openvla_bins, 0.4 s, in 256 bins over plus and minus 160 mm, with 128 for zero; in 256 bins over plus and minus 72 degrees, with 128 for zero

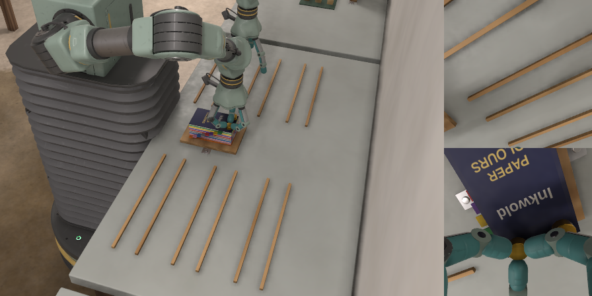R 21 -63 1367, -2 72 69, 95 -20 25, 14, tips 0 -15 132, 13 7 133, -13 8 133. L 71 -283 1528, -2 72 69, 29 -66 70, 142, tips 0 83 146, 71 -41 147, -71 -41 147. Base. Camera 968, 2 -72 -69

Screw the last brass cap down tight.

128 128 128 126 189 187 0 128 128 128 128 128 128 128 128 128 128 128 128 128 128 128 255 128 128 128 128 128 128 128 128 128 128 128 128
